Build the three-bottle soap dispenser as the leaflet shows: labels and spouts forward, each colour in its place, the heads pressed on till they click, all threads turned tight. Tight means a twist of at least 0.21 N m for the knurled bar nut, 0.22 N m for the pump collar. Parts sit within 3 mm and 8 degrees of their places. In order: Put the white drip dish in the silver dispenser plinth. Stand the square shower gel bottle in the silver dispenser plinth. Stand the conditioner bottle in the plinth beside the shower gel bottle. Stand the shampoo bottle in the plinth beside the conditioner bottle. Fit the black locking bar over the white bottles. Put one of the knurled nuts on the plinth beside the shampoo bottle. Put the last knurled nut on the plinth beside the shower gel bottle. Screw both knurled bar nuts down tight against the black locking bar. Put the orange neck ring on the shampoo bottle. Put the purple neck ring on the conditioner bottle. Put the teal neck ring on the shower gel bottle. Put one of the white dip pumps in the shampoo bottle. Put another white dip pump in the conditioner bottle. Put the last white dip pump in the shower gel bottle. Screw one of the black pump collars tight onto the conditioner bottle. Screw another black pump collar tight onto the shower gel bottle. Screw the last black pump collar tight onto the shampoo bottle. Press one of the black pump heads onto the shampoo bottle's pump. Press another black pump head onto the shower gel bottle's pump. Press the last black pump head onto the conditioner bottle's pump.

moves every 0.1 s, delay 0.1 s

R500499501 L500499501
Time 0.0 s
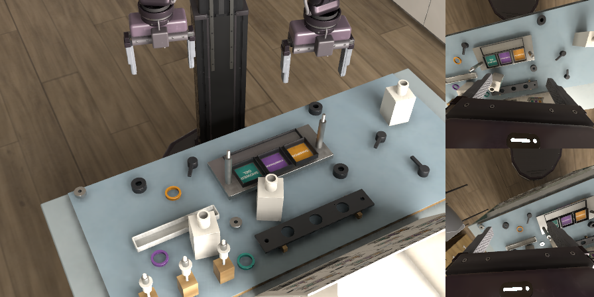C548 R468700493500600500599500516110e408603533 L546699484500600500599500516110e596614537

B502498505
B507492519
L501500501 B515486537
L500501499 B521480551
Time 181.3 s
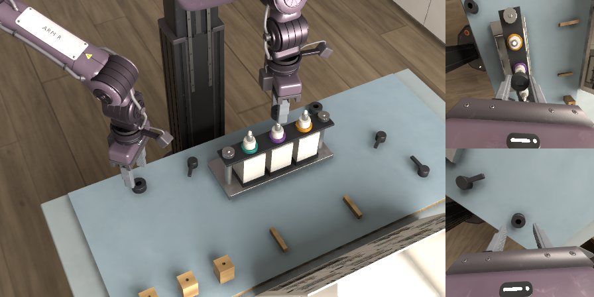C548 R450752463500600500468500405053e389651489 L529722478500600500520500402033e581627524

L500511501
L500509502
L501508502
L501509502
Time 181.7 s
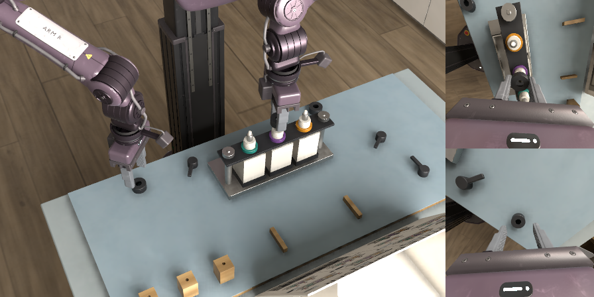C548 R450752463500600500468500405053e389651489 L529727477500600501520500402033e581630523

L501510502
L501510501
L500509501
L500505501
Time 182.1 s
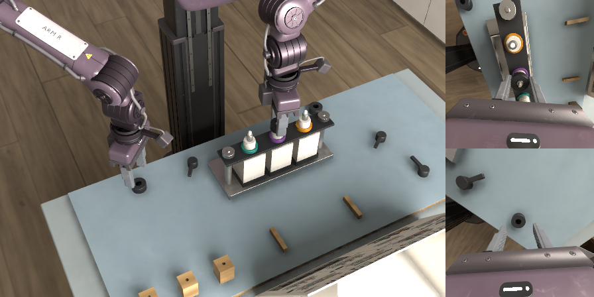C548 R450752463500600500468500405053e389651489 L530731477500600500520500402033e581632522

hold
hold
L501500502500521500500
L501500502500543500500e490488499
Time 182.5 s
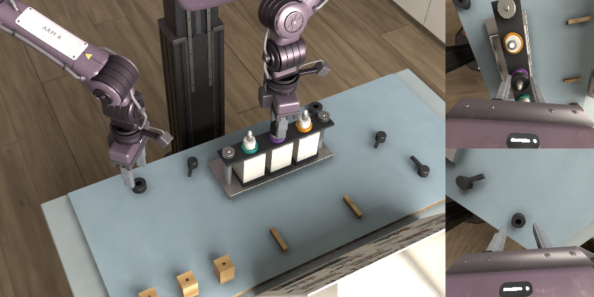C548 R450752463500600500468500405053e389651489 L529732477500600500516500401033e581632522

L500501501500550500500
L500501501500550500500
L500501501500550500500e488486500
L500500501500550500500
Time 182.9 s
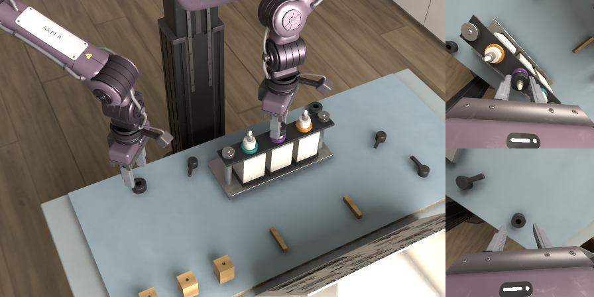C548 R450752463500600500468500405053e389651489 L529732477500600500444500417033e577625522

L500500501500550500500
L500501501500550500500
L500501502500550500500e485486501
L500501502500550500500
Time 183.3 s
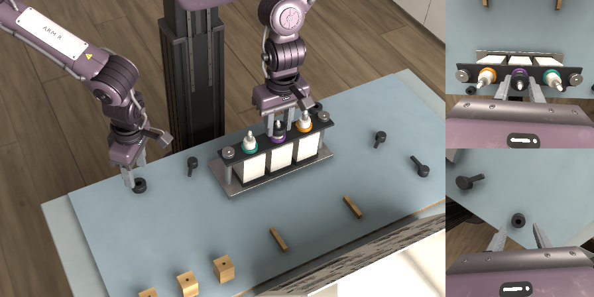C548 R450752463500600500468500405053e389651489 L529732477500600500402500479033e572619523

L499501502500551500500
L499501502500551500500e491495500
L500501502500550500500e494499499
L500501502501550500500e497500499
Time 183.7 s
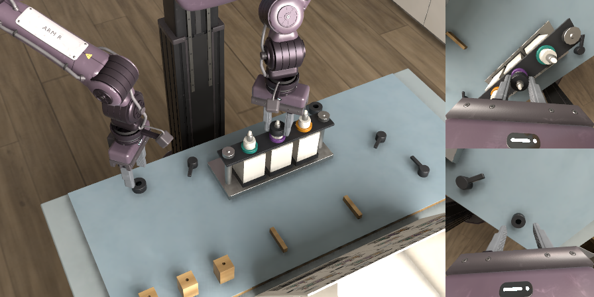C548 R450752463500600500468500405053e389651489 L529732477501600500415501553033e568615524

L500501502500550500500e500503498
L500501502500550500500e499502498
L500501502500550500500e499501499
L499501502500550500500e499503498
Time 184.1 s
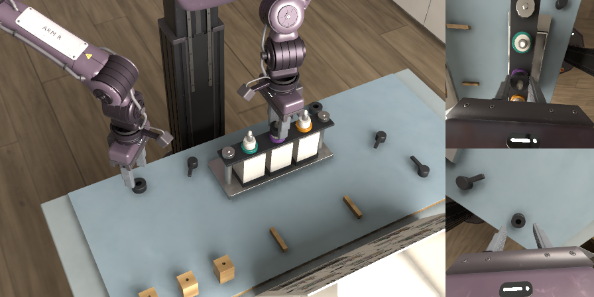C548 R450752463500600500468500405053e389651489 L529732477500600500475500597033e568615524

L499501503501550500500e498502498
L500501503501550500500e497501498
Re500502499 L500501503500550500500
L500501503500547500511
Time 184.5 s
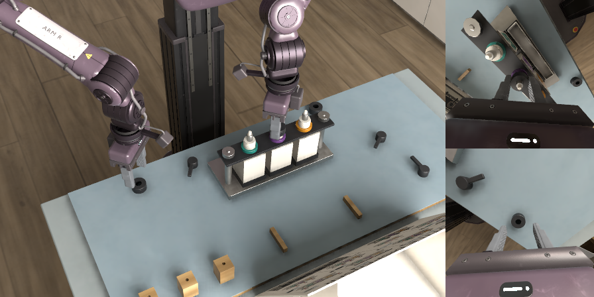C548 R450752462500600500468500405053e389651489 L529732477500600500549500587033e566613525

L500500503501529500500
L500501502501510500500
hold
L501499501500496500500
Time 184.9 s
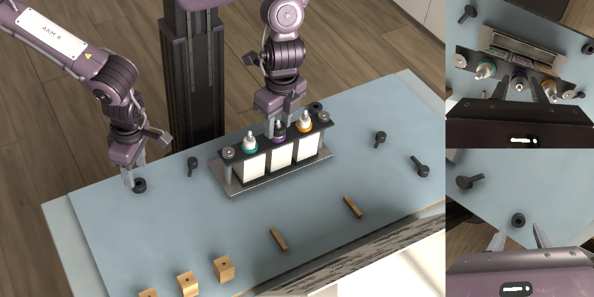C548 R450752463500600500468500405053e389651489 L529733478500600500577500564044e564612525

L501498502500477500500
L500499502499456500500
L500500501499447500500
L500499501500446500500
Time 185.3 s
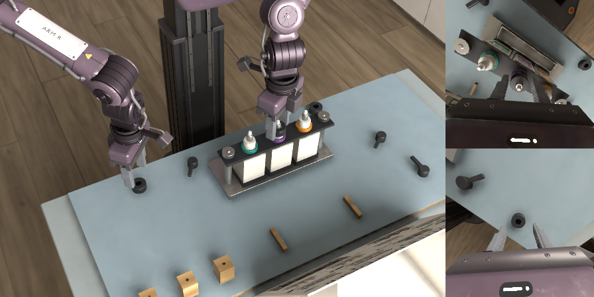C548 R450752463500600500468500405053e389651489 L529732478500600500541500591044e569616524

L501499501500446500500
L501499501500446500500
L500499501500446500500
L500500502500446500500
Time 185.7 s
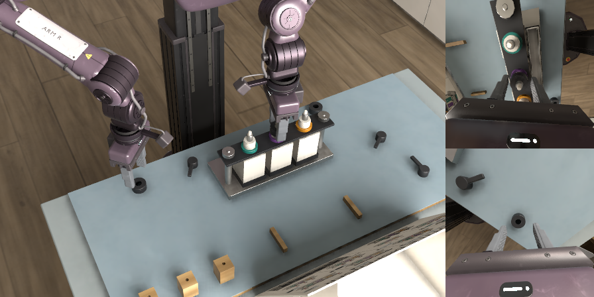C548 R450752463500600500468500405053e389651489 L529732478500600500460500592044e576623523

L501500502499446499500
L501499501499445499500e506514497
L500499501500446500500
L500500502500446500500
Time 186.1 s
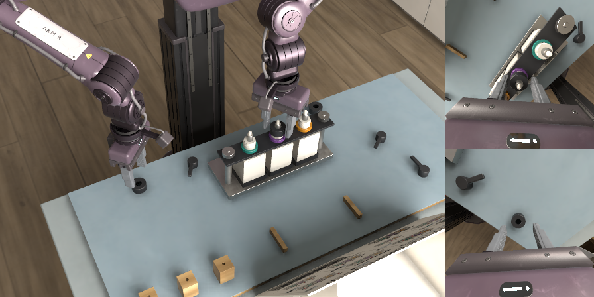C548 R450752463500600500468500405053e389651489 L529732477500600500405501533044e580630522

L501500502500446500500
L501499501500446500500
L501499501499446500500e503510499
L500499502499446500500e499502499
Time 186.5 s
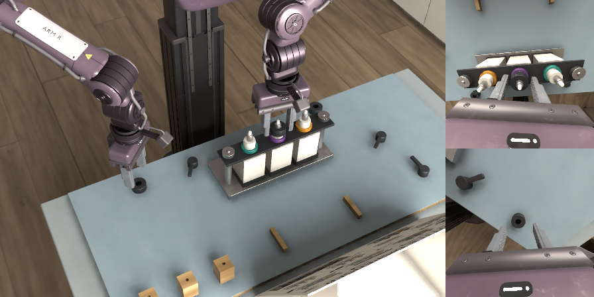C548 R450752463500600500468500405053e389651489 L529732477500600500412500453044e583636522

L500499502500446500500e497498499
L500499501500446500500e497498499
L500500501500446500500e497498499
L500500502500446500500e499502499
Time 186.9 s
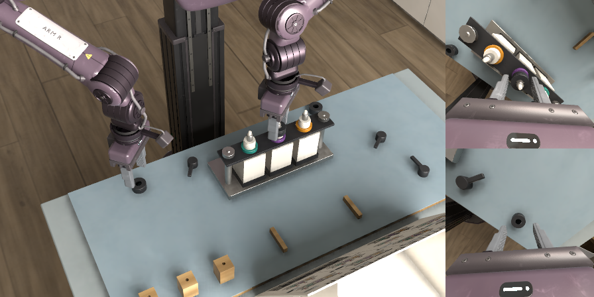C548 R450752463500600500468500405053e389651489 L529732477500600500476500403044e582635522

L501499501500446500500e499502499
L501499501500446500500e500503499
L500499502500446500500e499501499
L500499502500446500500e498500499
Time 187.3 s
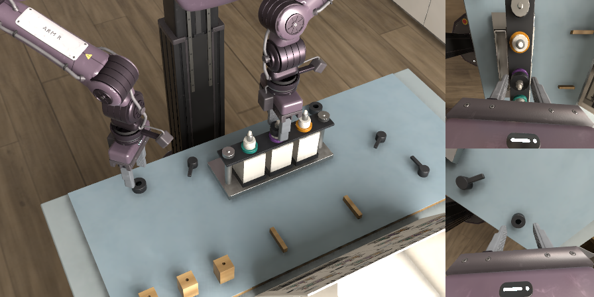C548 R450752463500600500468500405053e389651489 L529732477500600500554500416044e582636522

L501499501500445500500e498496500
L501499501499446500500
L500499502499446500500e503511499
L501500502500449501500
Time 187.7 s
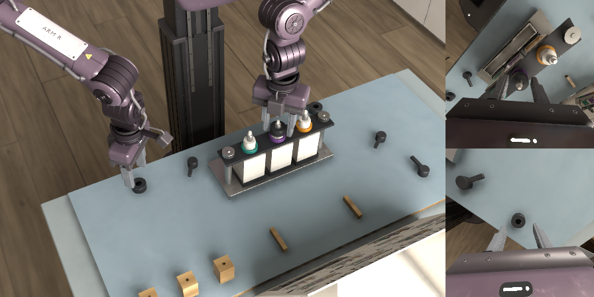C548 R450752463500600500468500405053e389651489 L529732477500600500599499484044e583638522

L501500501500469501500
L500500501500489500500
hold
L500499502500501500478
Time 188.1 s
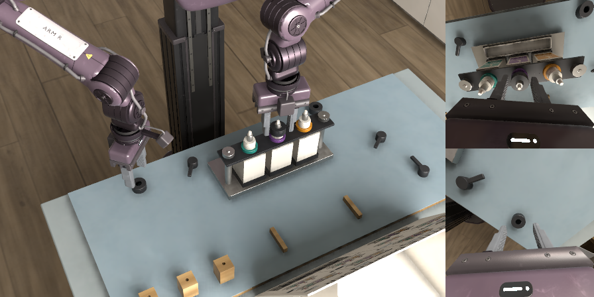C548 R450752463500600500468500405053e389651489 L529732477500600500597500522044e584640522

hold
hold
hold
hold
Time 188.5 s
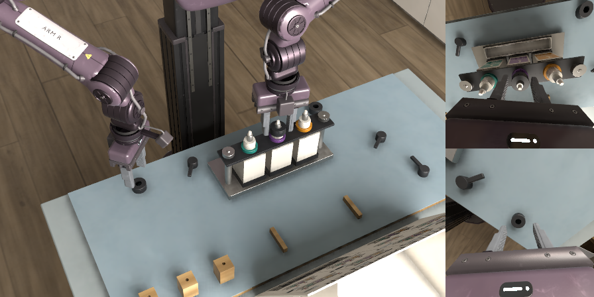C548 R450752463500600500468500405053e389651489 L529732477500600500598500521035e584640522

hold
hold
hold
L500499502500523500500e495492499
L500500502500546500500
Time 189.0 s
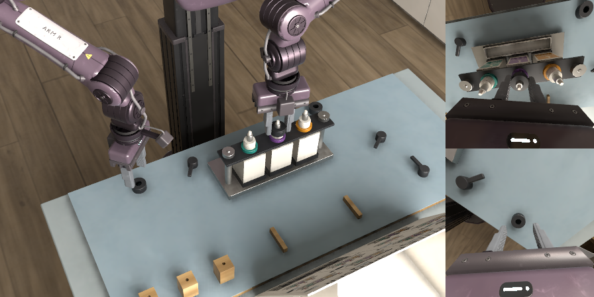C548 R450752463500600500468500405053e389651489 L529732477500600500600500508033e583639522

L500500502500554500500
L500500502500554500500e491485499
L500500501500554500500
L500500501500554500500
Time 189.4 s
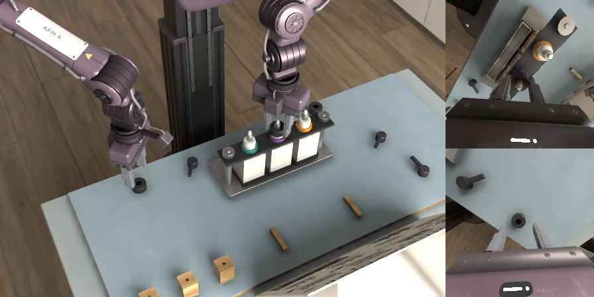C548 R450752463500600500468500405053e389651489 L529732477500600500574500432033e581632522

L500500502499554500500e490485500
L500500502499554500500
L500500502500554500500
L500500501500554500500e488485501
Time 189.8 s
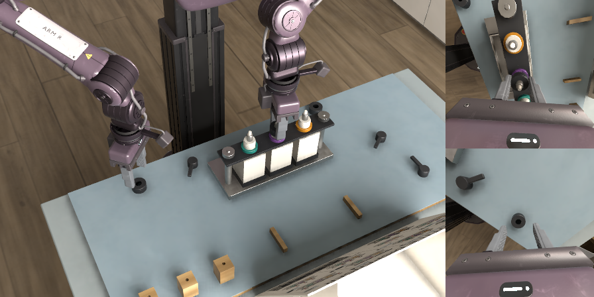C548 R450752463500600500468500405053e389651489 L529732477500600500500500400033e577626522

L500500501500554500500
L500500502500555500500
L500500502500555500500
L500500502500554501500e485485502
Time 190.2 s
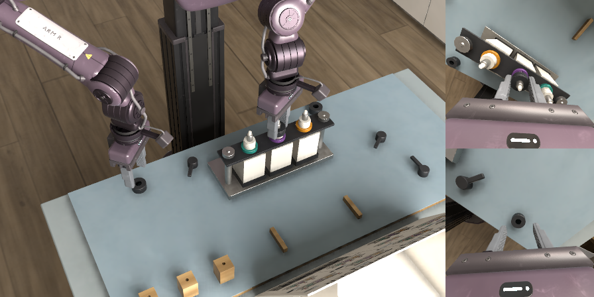C548 R450752463500600500468500405053e389651489 L529732477501600500426500433033e572619523

L500500502500554501500
L500500502500554500500e492495500
L500500502500554500500e500503499
L500500502500554501500e502504499
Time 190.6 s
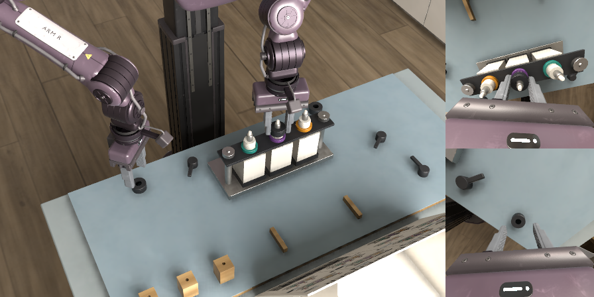C548 R450752463500600500468500405053e389651489 L529732477501600500400501509033e568615524

L500500502500554501500e500502499
L500500502500554500500e499502498
L500500502500555500500e499502498
L500500502501554500500e498501499
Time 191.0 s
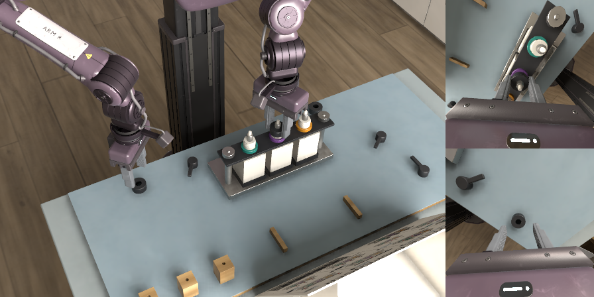C548 R450752463500600500468500405053e389651489 L529733477501600499439501579033e568615524

L500500501501554500500e498501499
L500500502501554500500e500503498
L501500502500554500500e501503498
L501500502500555501500e498500499
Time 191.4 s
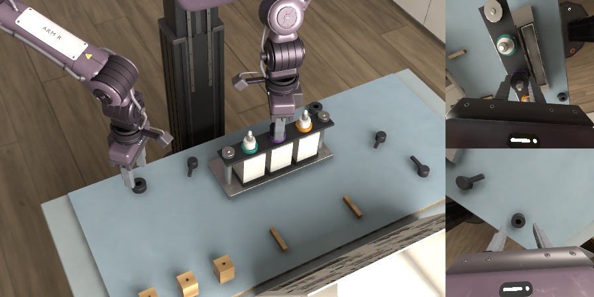C548 R450752463500600500468500405053e389651489 L529733477500600499517501599033e568615524

L500500502501555500500
L500500502500550500512
L500500502500531500500
L500499502500511500500
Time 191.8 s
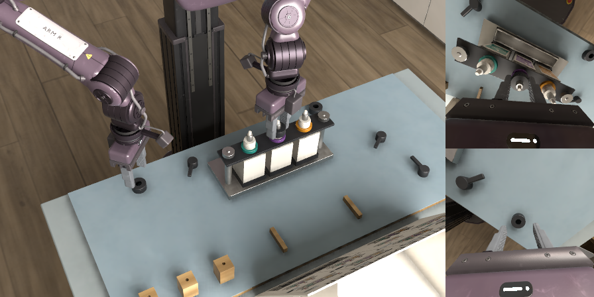C548 R450752463500600500468500405053e389651489 L529733478500600500575500566040e564612525

hold
L502499500500496500500
L501500501500477500500
L500499501500457500500
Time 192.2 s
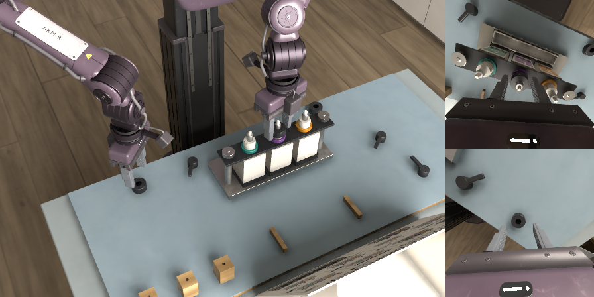C548 R450752463500600500468500405053e389651489 L529733477500600500566500575045e565613525

L500499501500449500500
L501499501500447500500
L501500502500447500500
L501500502500447500500
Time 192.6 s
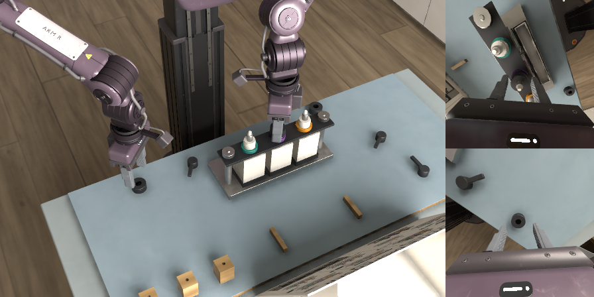C548 R450752463500600500468500405053e389651489 L529733477500600500492500600045e572619523

L500499502500447500500
L500499501499447500500
L500500501499447500500
L500500502500447500500e508515498
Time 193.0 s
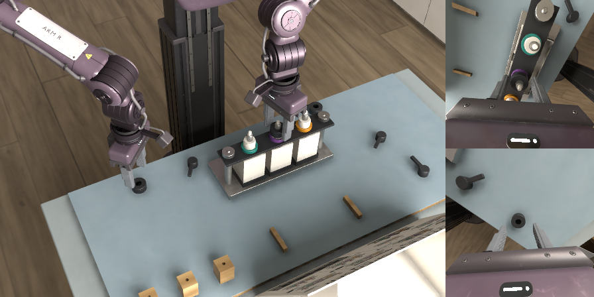C548 R450752463500600500468500405053e389651489 L529733477500600500422500563045e578626522

L501499502500447500500
L501499501500447500500
L500500501500447500500
L500500502500447500500e504514498
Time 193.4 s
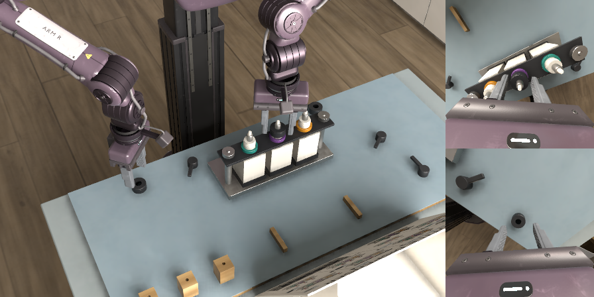C548 R450752463500600500468500405053e389651489 L529733477500600500401500487045e581633522

L501499502500447500500
L501499502500447500500e501506499
L500500501500447500500e500504499
L500500501500451500500e500504499
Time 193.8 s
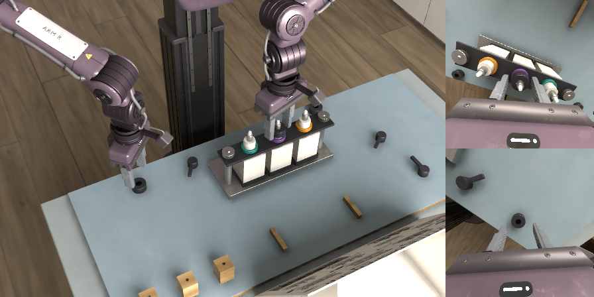C548 R450752463500600500468500405053e389651489 L529733477500600500441500419045e583637522

L500500502500469500500
Le497497499
hold
L501499501500500500477
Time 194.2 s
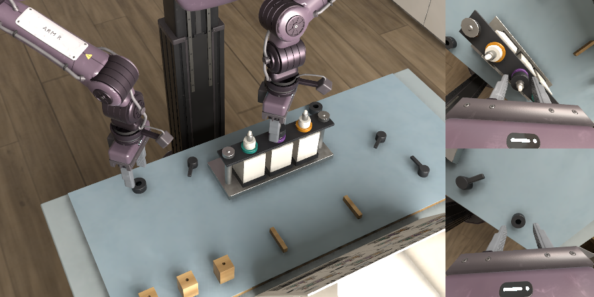C548 R450752463500600500468500405053e389651489 L529733477500600500465500406045e582636522

hold
hold
L500499502
hold
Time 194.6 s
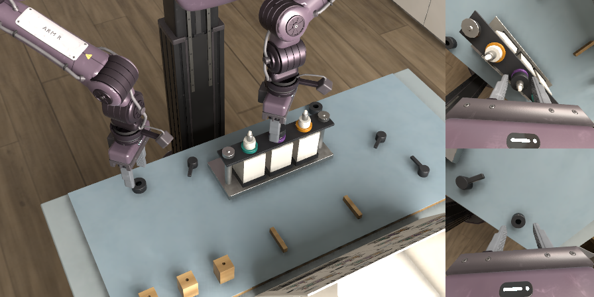C548 R450752463500600500468500405053e389651489 L529733477500600500466500406037e582636522

hold
hold
hold
L500499501499519500500
L500499501499538500500
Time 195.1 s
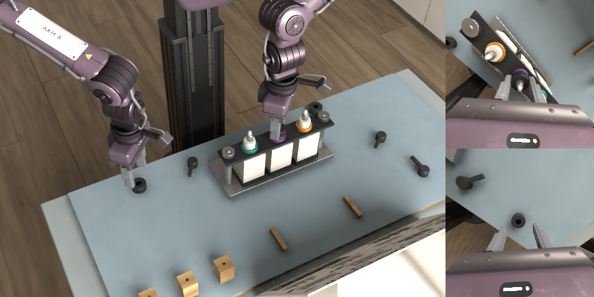C548 R450752463500600500468500405053e389651489 L529733477500600500455500411033e582635522

L500499501500544500500
L500499501500544500500
L500499501499544500500
L500499502499544500500e493486501
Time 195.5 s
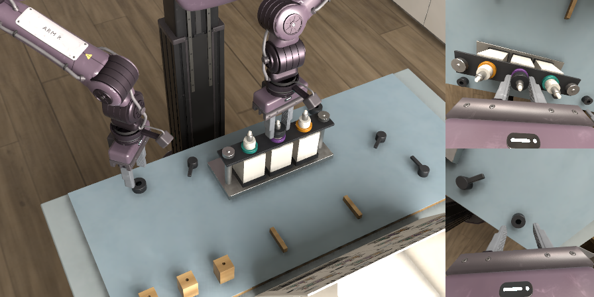C548 R450752463500600500468500405053e389651489 L529733477501600500409501458033e580631522

L500499501499544501500
L500499501500544501500
L500499501500544500500
L500499502500544500500
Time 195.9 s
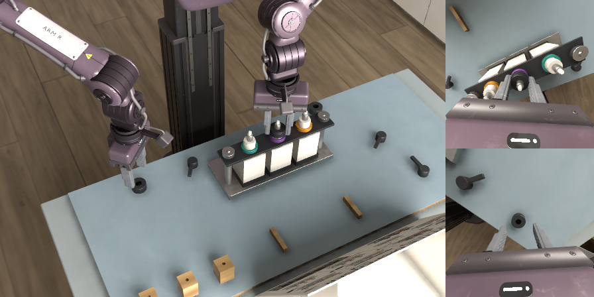C548 R450752463500600500468500405053e389651489 L529733477500600500403500524033e576625522

L500500502500544500500e489487501
L500499502500544501500
L500499502500544501500
L500499502500543500500
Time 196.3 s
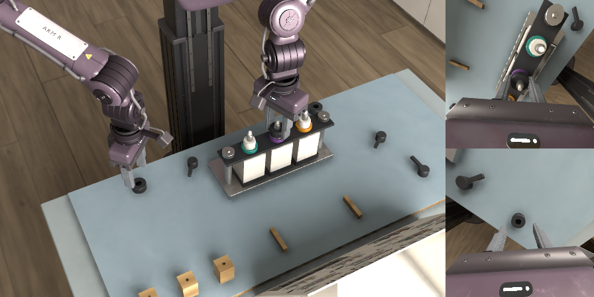C548 R450752463500600500468500405053e389651489 L529733477500600500439500579033e572619523

L500500502500536500500
L501499501500529500500
L501499502500526500500
L501499501500526500500e497500499
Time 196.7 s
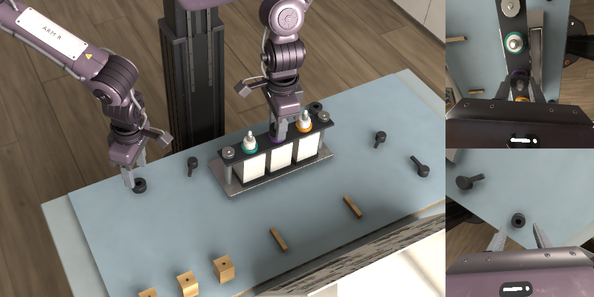C548 R450752463500600500468500405053e389651489 L529733477500600500484500599033e568616524

L500499502500526500500
L500499502500526500500
L500500502500527500500e498502499
L500499502500494500500e501504498
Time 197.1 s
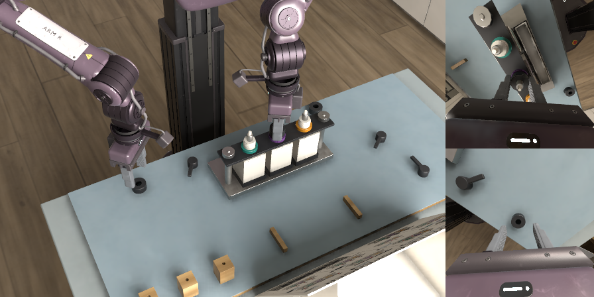C548 R450752463500600500468500405053e389651489 L529733477500600500522500598034e568615524

L501499502
hold
hold
hold
L501499501500513500500e498501499
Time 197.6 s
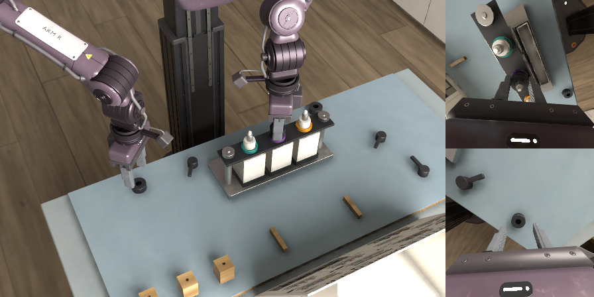C548 R450752463500600500468500405053e389651489 L529733477500600500508500600034e568615524

L501499501500525500500e499502499
L500499501500519500500
L500499501500508500500
hold
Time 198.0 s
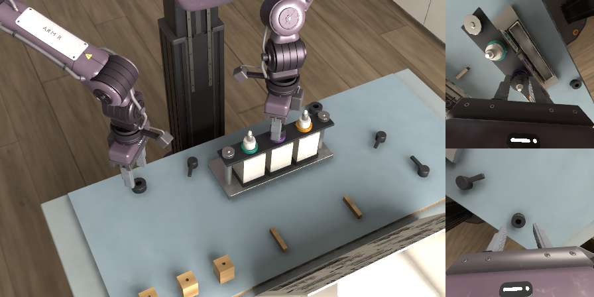C548 R450752463500600500468500405053e389651489 L529733477500600500530500595034e568616524

hold
R501513502 L500499502499516500500e500502498
R501527504e508507491 L500499502499532500500e499501499
R501527503e507511493 L501500501500537500500
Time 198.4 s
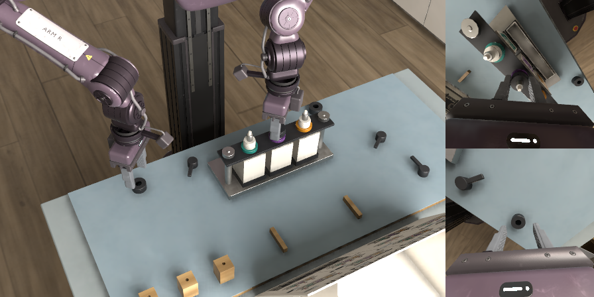C548 R451756463500600500468500405053e391652487 L529733478500600499546501589033e568615524

R500519502e504508495 L501500501500535500500
R500509501e502503497 L500500502500523499500
hold
hold
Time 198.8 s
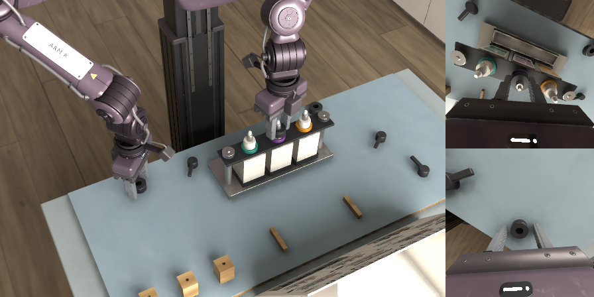C548 R451763463500600500468500405053e392654486 L529733477501600500576500565034e565613524

R501498501500500500470 L500499502500501501512
hold
hold
hold
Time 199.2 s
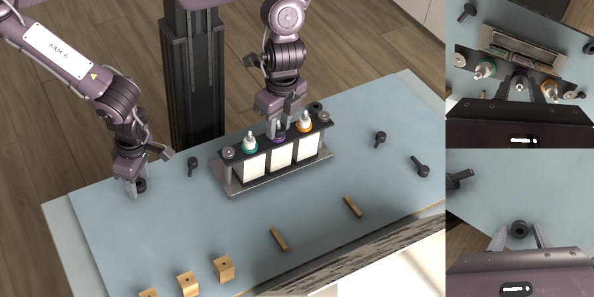C548 R451763463500600500468500405046e392654486 L529733477500600500576500565034e566613524

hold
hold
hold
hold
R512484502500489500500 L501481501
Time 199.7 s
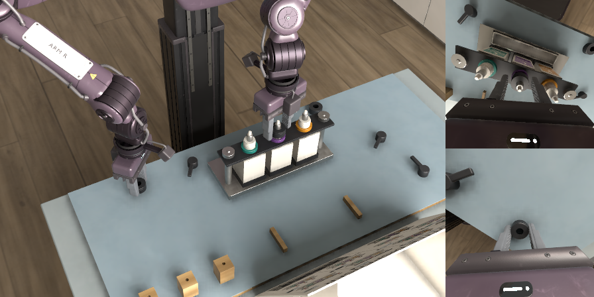C548 R451763463500600500468500405034e392654486 L529733477500600500576500564046e566613524

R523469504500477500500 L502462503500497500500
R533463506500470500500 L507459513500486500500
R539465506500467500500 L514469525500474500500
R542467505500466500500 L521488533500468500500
